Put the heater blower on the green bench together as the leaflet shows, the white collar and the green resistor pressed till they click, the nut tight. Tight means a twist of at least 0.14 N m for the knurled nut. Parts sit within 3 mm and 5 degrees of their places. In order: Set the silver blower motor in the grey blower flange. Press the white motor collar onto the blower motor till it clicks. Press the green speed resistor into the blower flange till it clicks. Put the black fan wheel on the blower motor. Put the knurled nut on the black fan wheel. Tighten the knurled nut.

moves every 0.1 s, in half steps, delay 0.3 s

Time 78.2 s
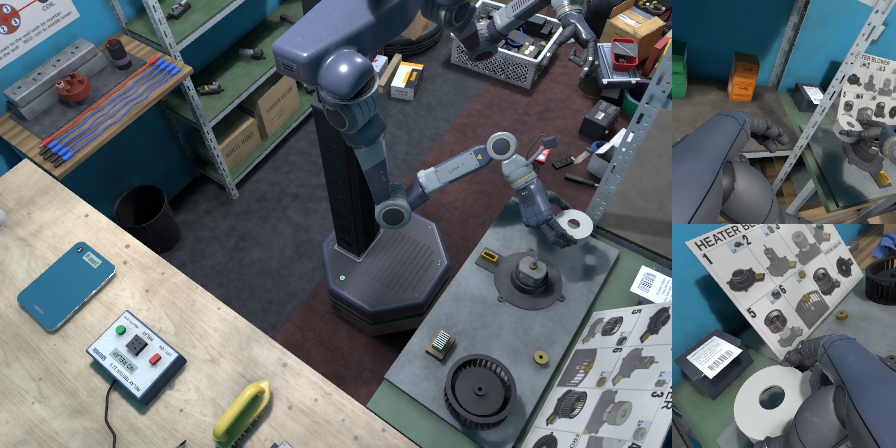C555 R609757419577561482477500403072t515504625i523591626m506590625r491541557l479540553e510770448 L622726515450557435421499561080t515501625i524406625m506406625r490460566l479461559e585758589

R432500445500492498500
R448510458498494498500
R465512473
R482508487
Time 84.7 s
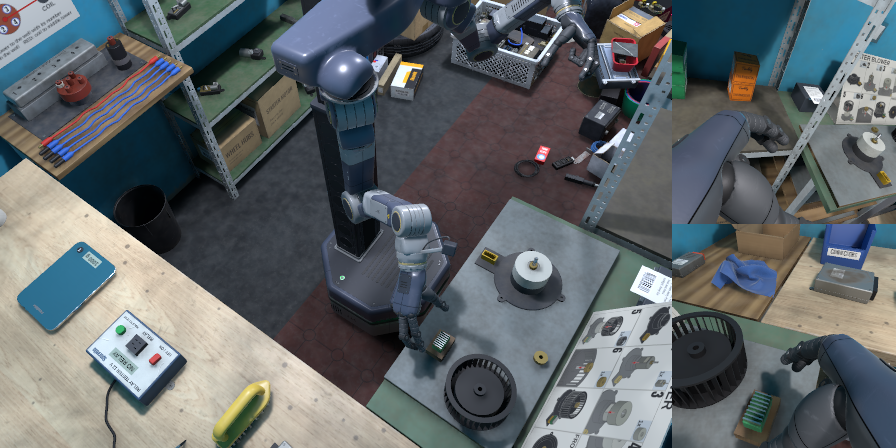C555 R527767365544584468440501420094t515492624i524601626m507601625r490540566l479539559e492775457 L622726515450557435421499561080t515501625i524406625m506406625r490460566l479461559e585758589

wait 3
R500502500t500508500i499492500m500491500
R500508500t500512500i499488500m500487500
R502514498498500498500i500490499m500488500
R504518494496500498500t500509499i500490499m500488500
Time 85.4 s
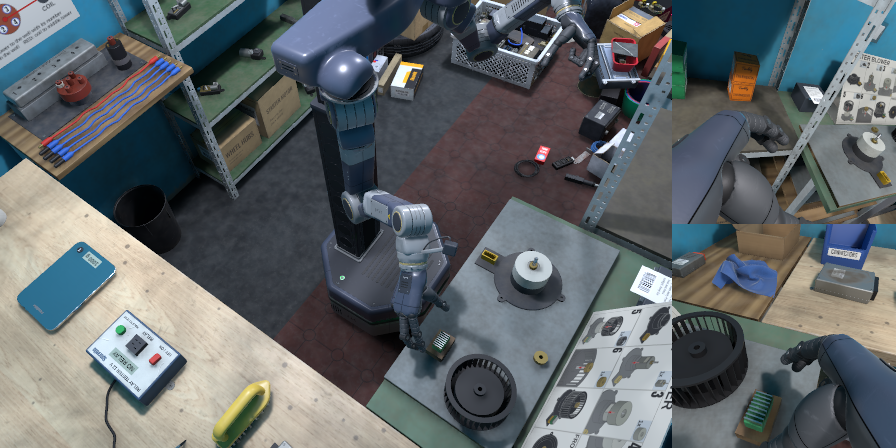C555 R527767365544584468440501420093t515492624i524601626m507601625r490540566l479539559e492775456 L622726515450557435421499561080t515501625i524406625m506406625r490460566l479461559e585758589

R504520494496500498500t499511500i500490500m500490500
R506518496t500514499i500493500r500500499l500500499
R506516494498500498500t500503500i500497500m500498500r500500501l500500501
R504514494t501507500i500495500m500495500r500501500l501500500
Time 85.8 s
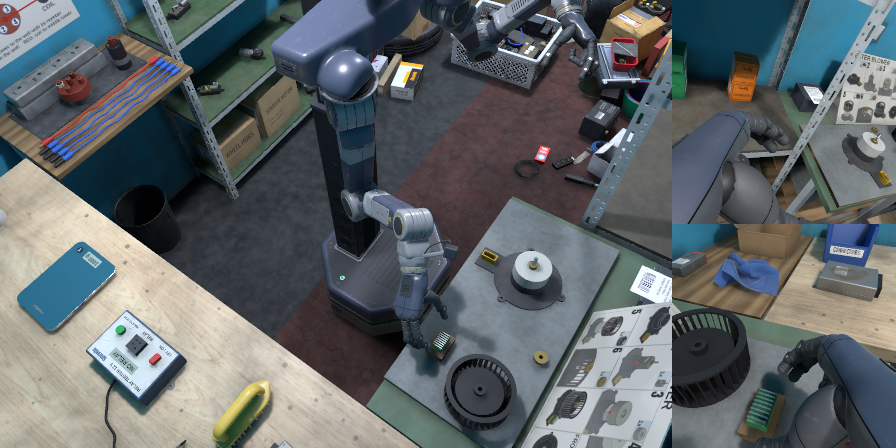C555 R528770364544583467440500420063t515506624i524585625m507584625r490540566l479539559e491775458 L622726515450557435421499561080t515501625i524406625m506406625r490460566l479461559e585758589

R504512496t501523496i499486498m499487497r500501498l500500498
R504512496t500499500i500499500m499500500r499500500l501500500
R504512496i500505501m500505501r500499501l500500501
R504512496t499487501i501508501m501508502
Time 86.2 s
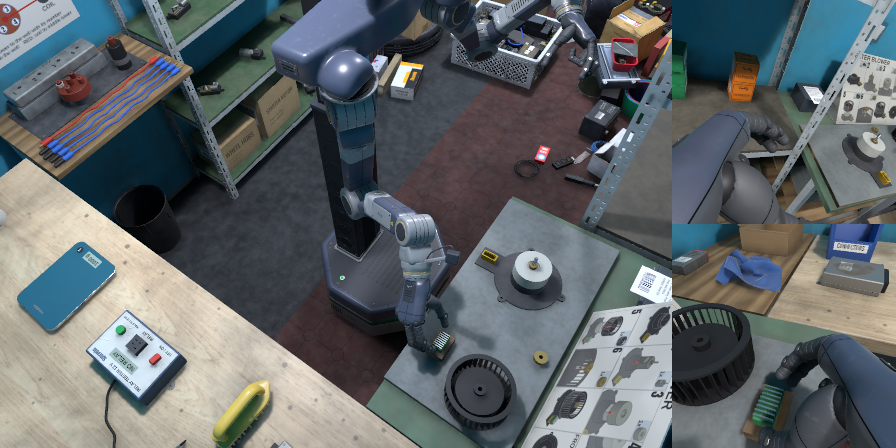C555 R530774363545582466440500420046t516517624i523578625m506578625r490540566l479539559e491775460 L622726515450557435421499561080t515501625i524406625m506406625r490460566l479461559e585758589

R504508496t500495500
R502506498t500499500m500501500
Rm500499500
Rm500499500
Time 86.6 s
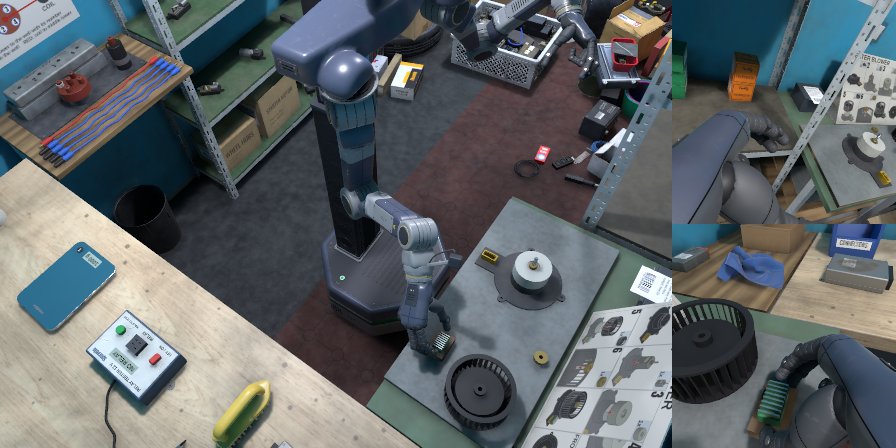C555 R531776362545582466440500420050t515514624i524579625m506580625r490540566l479539560e491775461 L622726515450557435421499561080t515501625i524406625m506406625r490460566l479461559e585758589

R498498500
hold
Rt500504500i500496500m500496500
R498500498t500512500i500488500m500488500
R498502496t500512500i500488500m500497500
R498502498t500511500i500488500m500502499
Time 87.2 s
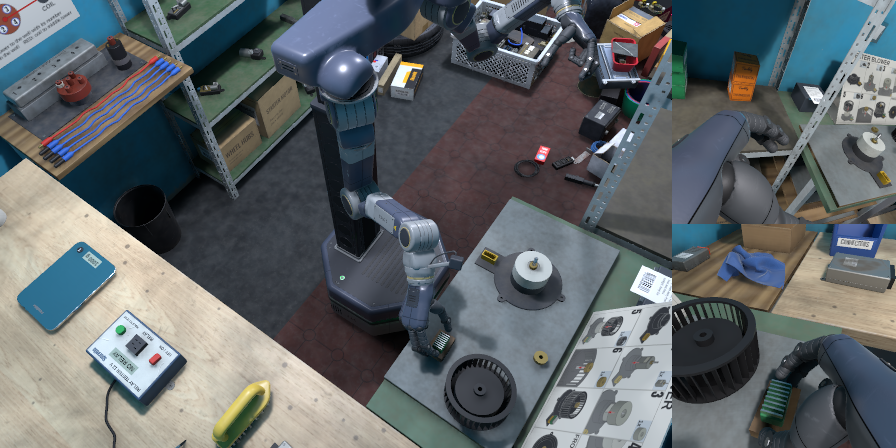C555 R532777362545582466440500420050t515514624i524580625m506579625r490540566l479539560e491775460 L622726515450557435421499561080t515501625i524406625m506406625r490460566l479461559e585758589

Rt501508498i499496499m500495498
Rt503528491i498486496m499483495r500501498l500500498
Rt505544480i496477491m499475491r500500497
Rt504540484i497479493m499481493r500500497l501500497
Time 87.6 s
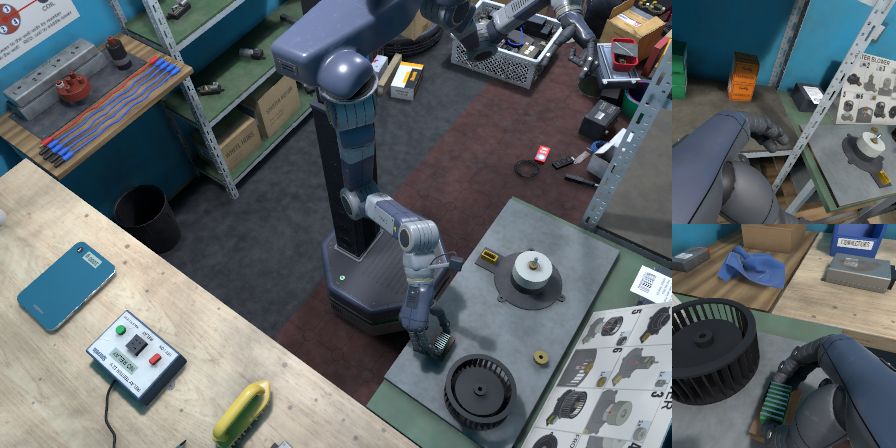C555 R531777361545582466440500420037t515521625i525571626m507575625r490540566l479539560e491775460 L622726515450557435421499561080t515501625i524406625m506406625r490460566l479461559e585758589

R498500500r500500497
R498494500t505544480i498477492m499479492r500500497l501501498
R498486500t506548476i497474491m499476491r500500497l501500498
R498472500t505542481i497478492m499479492r500500497l500500498e497498482
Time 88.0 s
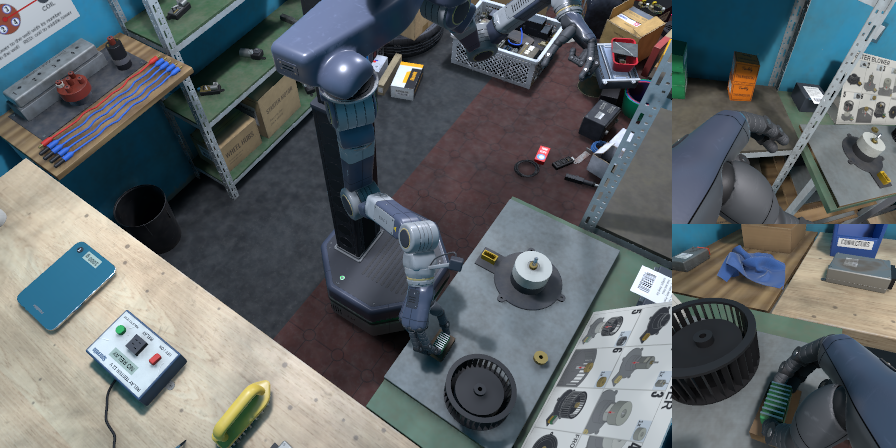C555 R532777361545582466440500420033t515522624i523571625m506571624r490540564l479539558e491775460 L622726515450557435421499561080t515501625i524406625m506406625r490460566l479461559e585758589

R498462502498498498500t503534487i498482495m500482494l500500498
R502460508500492498500t503533487m500482493r500501497l500500498
R509462516500484500500l500501498
R515468527500476500500
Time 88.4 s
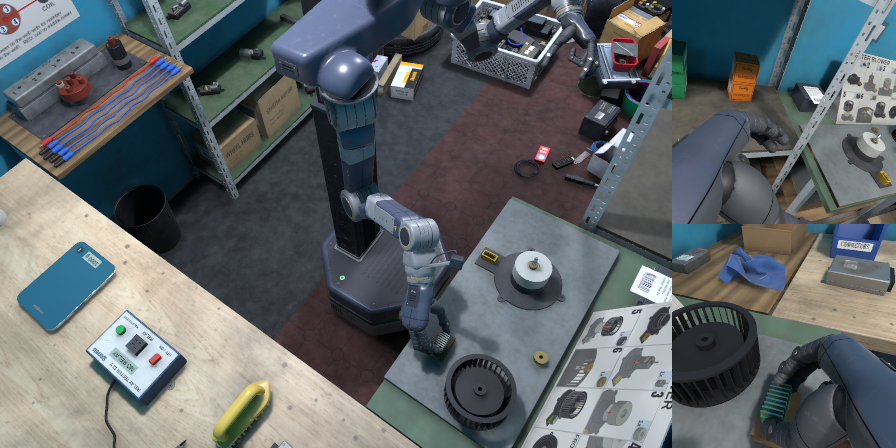C555 R532774361545582466440500420032t515524624i524571625m505572625r490540560l479540555e491775458 L622726515450557435421499561080t515501625i524406625m506406625r490460566l479461559e585758589

R521474537500468500500
R524482541500464500500r499501499l500501499
R526488543500462500500
R526492545500462500500
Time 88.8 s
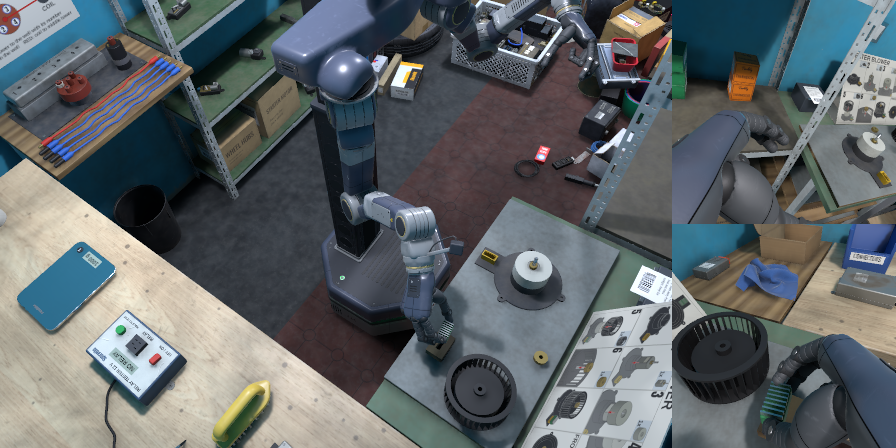C555 R534766365549582471449500414033t515523624i525570625m506572625r491541557l479541552e491774456 L622726515450557435421499561080t515501625i524406625m506406625r490460566l479461559e585758589

R526494545500462500500r500502499
R528498545500462500500
R528500543500462498500
R528500543500462498500
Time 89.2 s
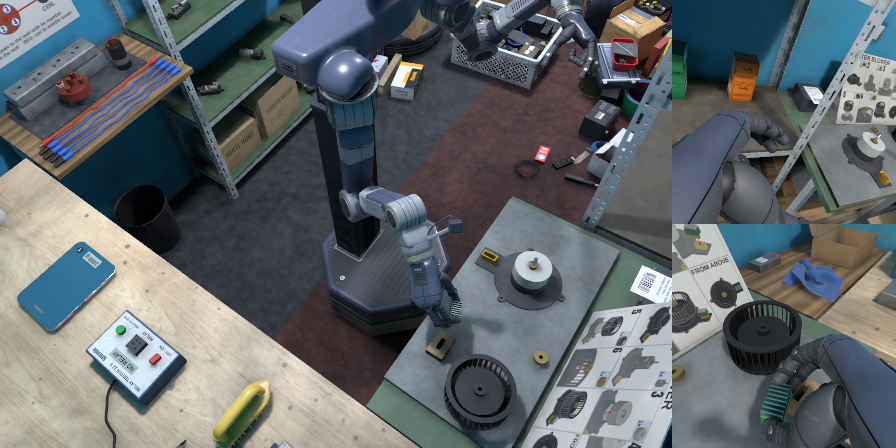C555 R540763374555582486475500403033t515523624i525570625m506572625r490541557l478542551e490775459 L622726515450557435421499561080t515501625i524406625m506406625r490460566l479461559e585758589

R528502545500462500500
R528502545500462500500
R528504545500462500500
R528506543500464500500t503538484i497480493m500479491
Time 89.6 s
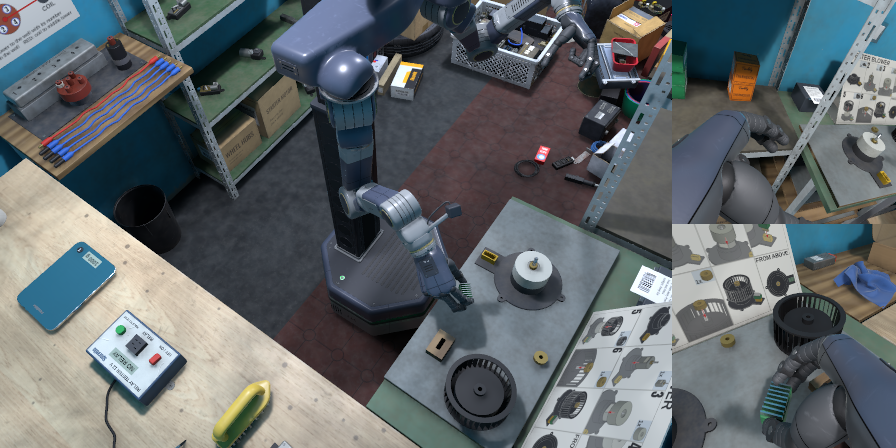C555 R547763385557582502504499400033t515523624i525570625m506572625r490543556l478542551e490775461 L622726515450557435421499561080t515501625i524406625m506406625r490460566l479461559e585758589

R530506543500462500500
R530506543500462500500
R530508543500462500500t504538484
R530512545502462500500
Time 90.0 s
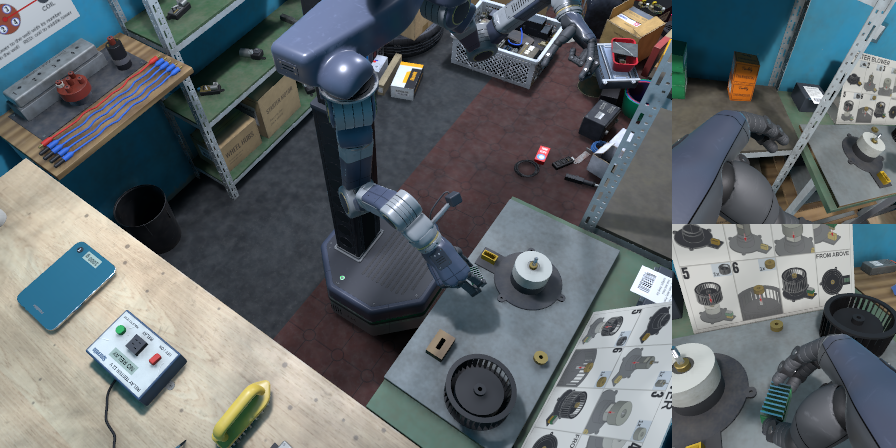C555 R554765395554582517532499405033t515523624i525570625m506572625r490543556l478542551e490775462 L622726515450557435421499561080t515501625i524406625m506406625r490460566l479461559e585758589

R528512545502462498500
R526512541500464498500
R525512537500468500500
R519510529500476500500
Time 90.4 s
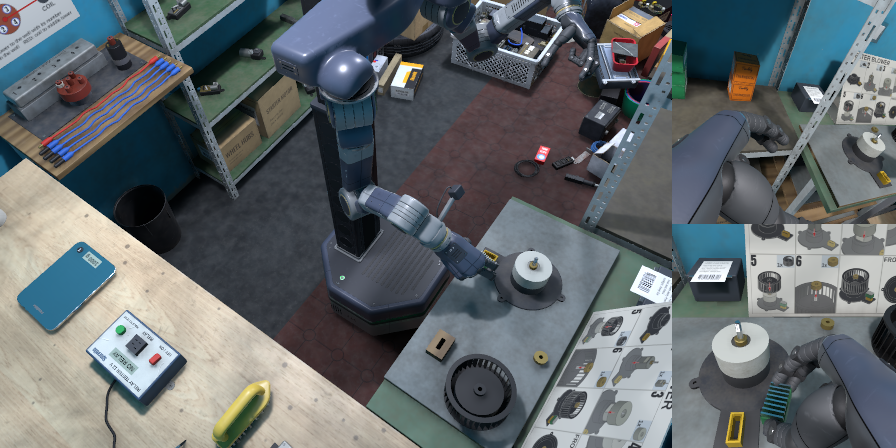C555 R561767405546583533558500419033t514523624i525570625m507572625r490543556l478542551e490775460 L622726515450557435421499561080t515501625i524406625m506406625r490460566l479461559e585758589

R511506518500484500500
R504502508t506539484i496481494
R500500504
hold
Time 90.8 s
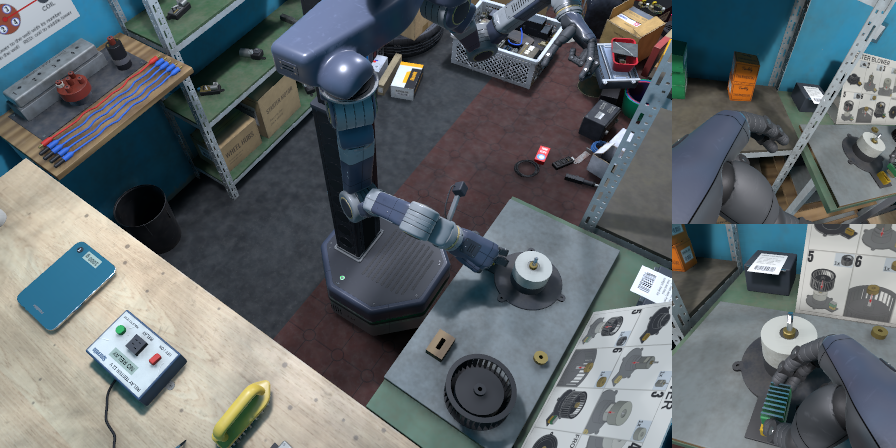C555 R567769414537582543576500435033t514523624i525570625m507572625r490543556l478542551e491775458 L622726515450557435421499561080t515501625i524406625m506406625r490460566l479461559e585758589

hold
R498504498500498498500
R498508498502498496500
R498512500502500496500
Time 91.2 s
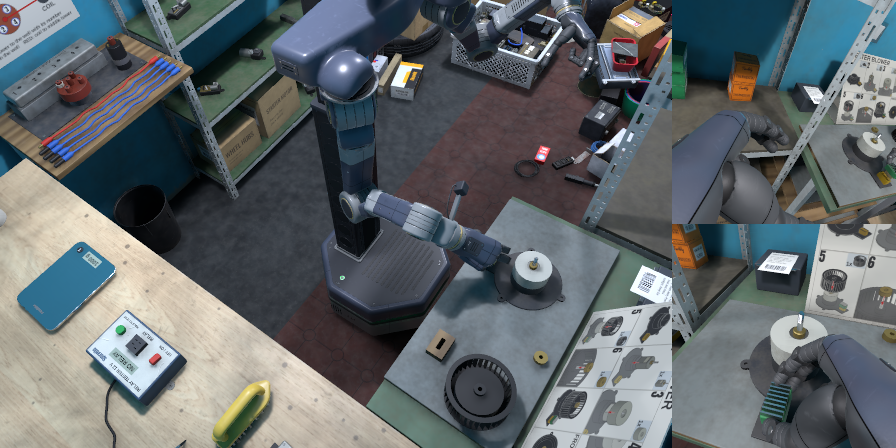C555 R567770415536582544578500437033t515523624i523570625m507571625r490543556l478542551e491775458 L622726515450557435421499561080t515501625i524406625m506406625r490460566l479461559e585758589

R498516500
R498514500
R498510500
Rt503543481i498478493m499477490
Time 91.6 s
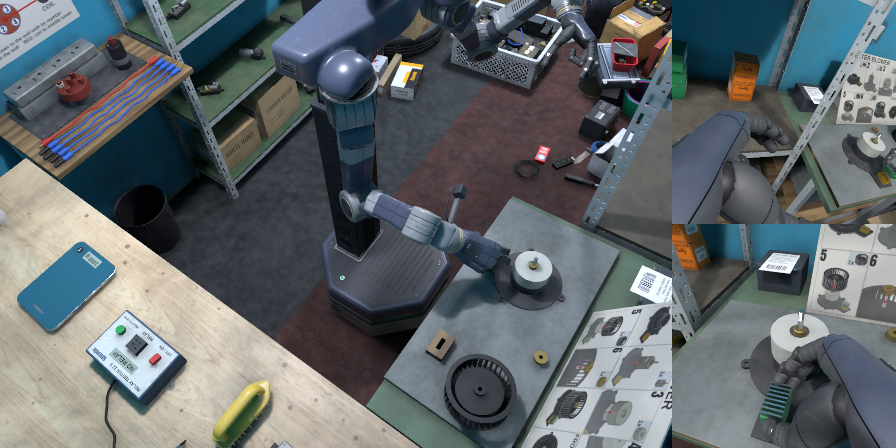C555 R568772415537581545578499438033t516523624i523570625m507571625r490543556l478542551e490775459 L622726515450557435421499561080t515501625i524406625m506406625r490460566l479461559e585758589

Rt504547477i497475492m498475489
R498506500t503547477
hold
R496508502i498474491
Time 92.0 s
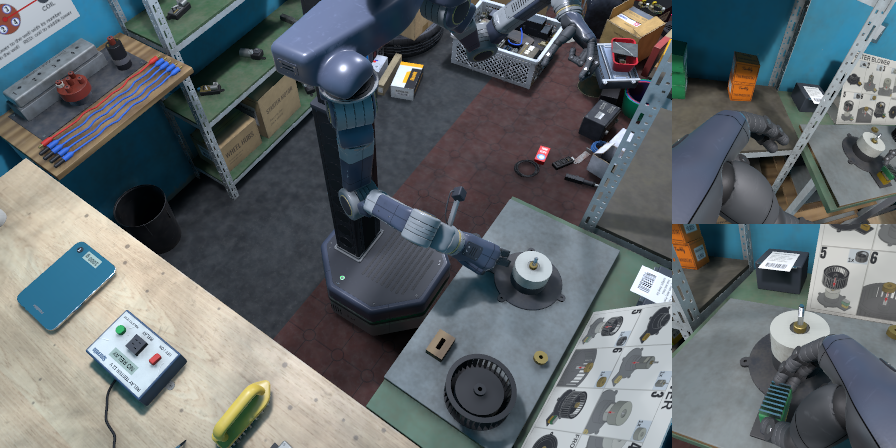C555 R568773415538581545578498438033t517523624i524570625m507571625r490543556l478542551e490775460 L622726515450557435421499561080t515501625i524406625m506406625r490460566l479461559e585758589

R496514500
R496520500
R496520500
R498522502
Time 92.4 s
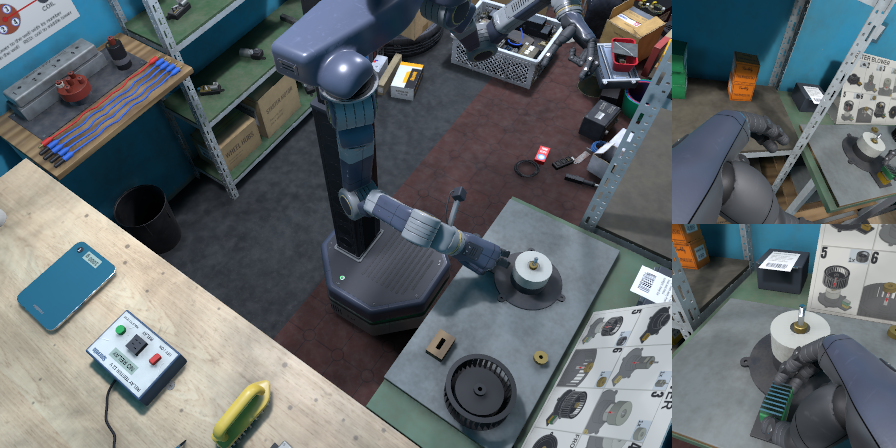C555 R568773415538581545578498438032t517524624i523571625m504571625r490543556l478542551e490775460 L622726515450557435421499561080t515501625i524406625m506406625r490460566l479461559e585758589

R498522502t502546477m501475488
R498522502t504546477i496475491m501476489
R500518502
R500520502
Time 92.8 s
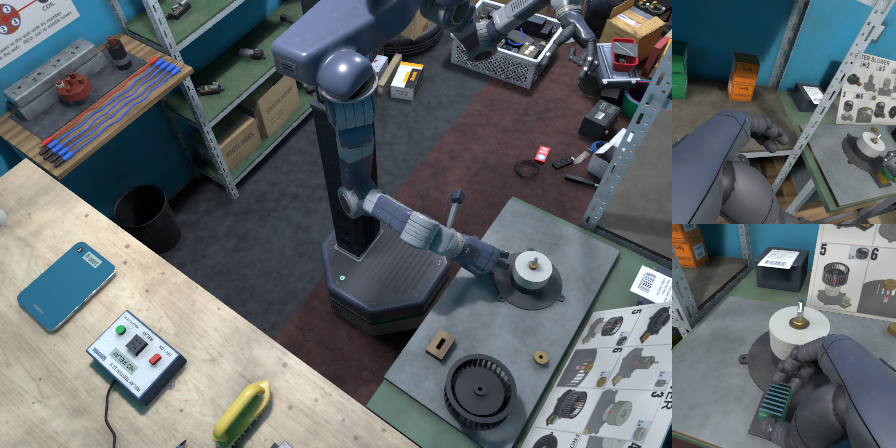C555 R568775414538581544578497438032t517524624i525570625m504571625r490543556l478542551e490775461 L622726515450557435421499561080t515501625i524406625m506406625r490460566l479461559e585758589

R500522504
R500524504
hold
hold
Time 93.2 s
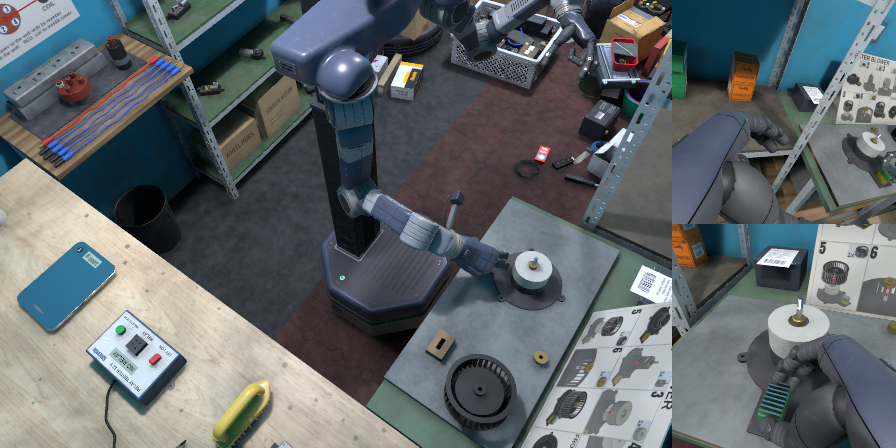C555 R567776414539581544578497437032t518523624i526570625m508571625r490543556l478542551e490775462 L622726515450557435421499561080t515501625i524406625m506406625r490460566l479461559e585758589

R502510504t501526492i497488497m498487496
R502498504t500501500i500499500m500499500
R502496504t500499500i500501500m500501500
R500496502t501498500i501503500m501503500
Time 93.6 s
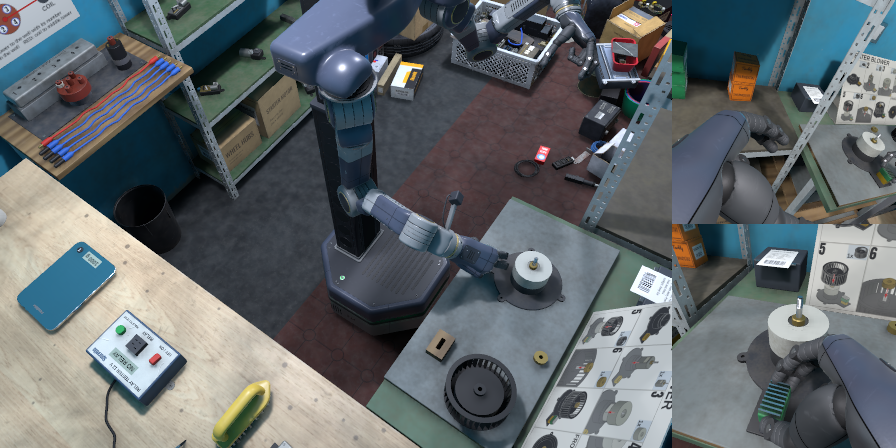C555 R567776414539581544578496437032t518523624i527570625m508571625r490543556l478542551e490775463 L622726515450557435421499561080t515501625i524406625m506406625r490460566l479461559e585758589

R494490500t501498499i500504500m501504500
R490482494t500493499i500508500m500508500r500499502l500499501
R485472481500504502500t498490500i498509500m499509500r500497503l500498504
R481466469500508504500t498493500m499505500r500499505l500499503
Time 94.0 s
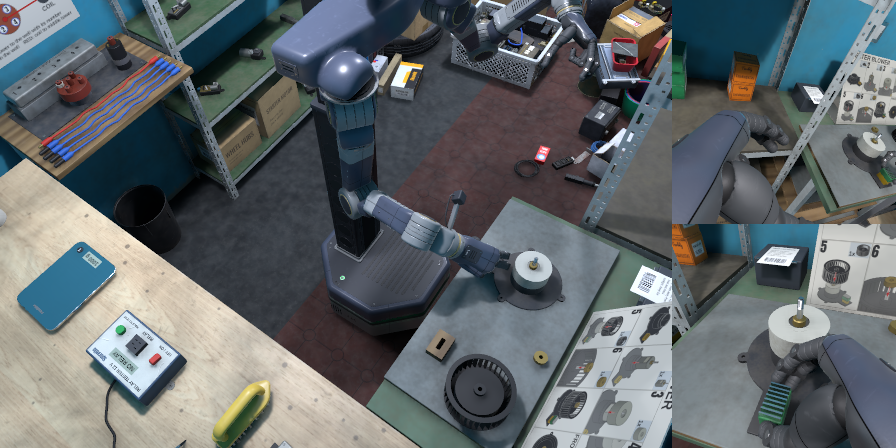C555 R568776414537581545578499438038t518519624i527572625m508573625r490543556l478542551e490775461 L622726515450558435421499561080t515501625i524406625m506406625r490460566l479461559e586758589

R480464453498516508500t498498500i498503500m499502500r500499503l501499506
R480464443496524512500t499501500r500500502
R481466435495528514500r500500502l501499504
R483472431495532516500i499500501r500500502
